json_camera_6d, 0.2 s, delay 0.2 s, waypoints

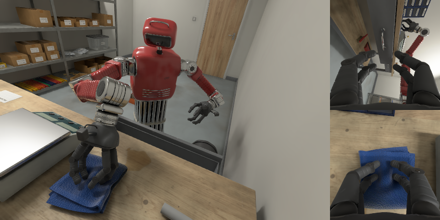R -198 181 411, -24 97 -7, -96 -23 16, 22, tips 18 -18 147, 18 20 147, -18 25 147, -18 -26 147. L 155 37 887, -76 41 -50, -2 -79 -61, 41, tips 18 28 146, 18 -28 147, -18 -28 147, -18 28 147. Camera 578, 12 -84 -52
{"right": {"position": [-0.198, 0.181, 0.411], "rotation": [-0.140, -0.106, -0.984, -0.960, -0.228, 0.161], "gripper": 0.022, "thumb": [0.018, -0.018, 0.147], "index": [0.018, 0.020, 0.147], "middle": [-0.018, 0.025, 0.147], "ring": [-0.018, -0.026, 0.147]}, "left": {"position": [0.155, 0.037, 0.887], "rotation": [0.645, 0.459, -0.611, -0.019, -0.790, -0.613], "gripper": 0.041, "thumb": [0.018, 0.028, 0.146], "index": [0.018, -0.028, 0.147], "middle": [-0.018, -0.028, 0.147], "ring": [-0.018, 0.028, 0.147]}}

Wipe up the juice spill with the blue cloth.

{"right": {"position": [-0.198, 0.183, 0.412], "rotation": [-0.140, -0.105, -0.985, -0.960, -0.230, 0.161], "gripper": 0.007, "thumb": [0.018, -0.010, 0.147], "index": [0.018, 0.012, 0.147], "middle": [-0.018, 0.018, 0.146], "ring": [-0.018, -0.019, 0.146]}, "left": {"position": [0.154, 0.038, 0.887], "rotation": [0.649, 0.460, -0.606, -0.016, -0.788, -0.616], "gripper": 0.040, "thumb": [0.018, 0.028, 0.146], "index": [0.018, -0.029, 0.147], "middle": [-0.018, -0.029, 0.147], "ring": [-0.018, 0.028, 0.147]}}
